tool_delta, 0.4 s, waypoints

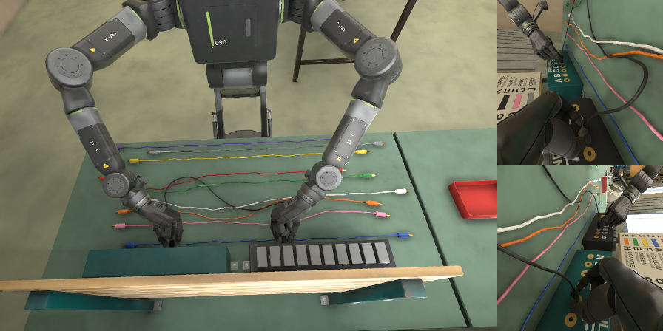R -249 746 174, 5 69 -72, 100 -2 5, 7, tips 16 31 124, 15 62 126, 7 45 62, -10 43 55, -22 42 51. L 81 746 183, -1 69 -72, 100 2 1, 6, tips 16 -32 124, 16 -61 125, 7 -45 62, -10 -43 56, -22 -42 51. Base. Camera 809, -3 87 50, 100 3 0

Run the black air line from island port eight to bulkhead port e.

R506501495500500500502t500498500i500501500m500499506r500498506l500498505 L506499496500500500502t499502501i499499501m500502507r500502506l500502505 B500500500
